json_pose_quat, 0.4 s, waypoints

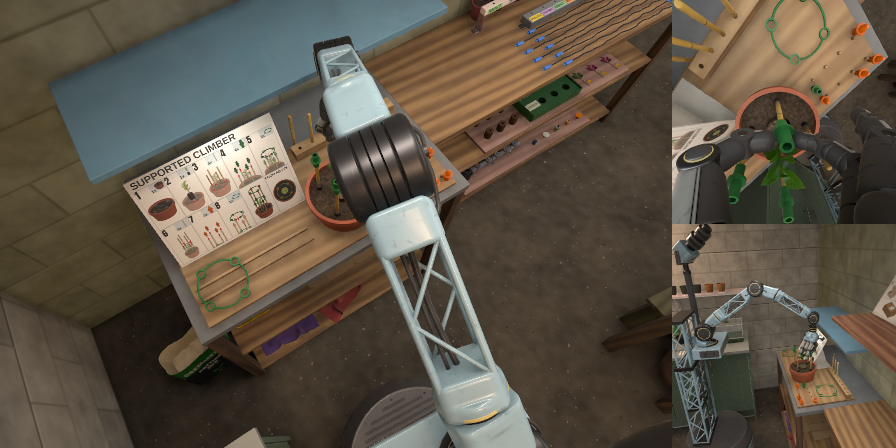R 841 -128 1088, -10 -6 -99, -69 -72 11, 20, tips 0 -23 156, 30 95 176, 0 20 160, -30 95 176. Base. Camera 209 182 2051, 40 -16 -90, -44 -90 -3
{"arm": {"position": [0.841, -0.128, 1.088], "rotation": [0.045, 0.926, -0.374, -0.034], "gripper": 0.020, "thumb": [0.000, -0.023, 0.156], "index": [0.030, 0.095, 0.176], "middle": [0.000, 0.020, 0.160], "ring": [-0.030, 0.095, 0.176]}, "base": [0.000, 0.000, 0.000]}

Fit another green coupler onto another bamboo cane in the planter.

{"arm": {"position": [0.840, -0.129, 1.100], "rotation": [0.044, 0.926, -0.374, -0.034], "gripper": 0.030, "thumb": [0.000, -0.030, 0.157], "index": [0.030, 0.097, 0.175], "middle": [0.000, 0.026, 0.160], "ring": [-0.030, 0.097, 0.175]}}
